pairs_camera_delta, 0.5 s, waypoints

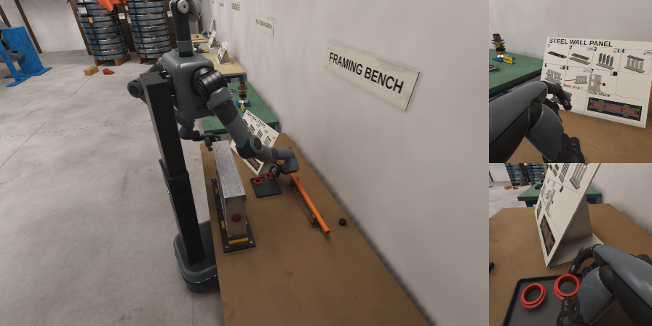R 150 83 1513, -55 67 50, 18 -49 85, 23, tips 17 19 108, 26 73 109, 6 44 67, -13 41 60. L -178 -101 1603, 61 76 23, -49 59 -64, 29, tips 17 -15 108, 27 -77 109, 6 -44 75, -13 -41 67. Base. Camera 984, -3 -82 -57

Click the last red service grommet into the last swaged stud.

R: position x=+0 y=-23 z=-53 rotation rx=-1.5 ry=+1.3 rz=+7.3 grip=-15 thumb thumb_x=+1 thumb_y=+3 thumb_z=-1 index index_x=+0 index_y=-4 index_z=-2 middle middle_x=+0 middle_y=+0 middle_z=+0 ring ring_x=+0 ring_y=+0 ring_z=+0 | L: position x=+0 y=+0 z=+0 grip=+1 thumb thumb_x=+0 thumb_y=+0 thumb_z=+0 index index_x=-1 index_y=+1 index_z=+0 middle middle_x=+0 middle_y=+0 middle_z=-1 ring ring_x=+0 ring_y=+0 ring_z=+0 | base forward=+1 left=+0 turn_left=+0.0
